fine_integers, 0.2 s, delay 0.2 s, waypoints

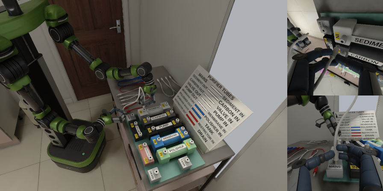R 608 -99 971, 79 61 8, 60 -79 7, 4, tips 0 -9 125, 12 11 131, -12 13 132. L 721 -35 981, -14 -61 -78, 84 34 -42, 0, tips 0 8 127, 12 -14 132, -12 1 126. Base. Camera 870 -717 1757, -16 70 -70, 97 23 1
60812,-9895,97146,-17556,-6648,-19560,362,0,-905,12506,1152,1069,13120,-1151,1265,13199,72132,-3482,98060,14135,23960,-9350,0,0,771,12707,1152,-1386,13196,-1151,122,12645,0,0,0

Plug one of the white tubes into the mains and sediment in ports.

60858,-9633,97163,-17564,-6692,-19580,0,0,480,11647,1152,-403,12159,-1152,-354,12151,72028,-3329,98061,14132,23964,-9352,0,0,-604,11680,1151,482,12131,-1152,665,12268,0,1,-2
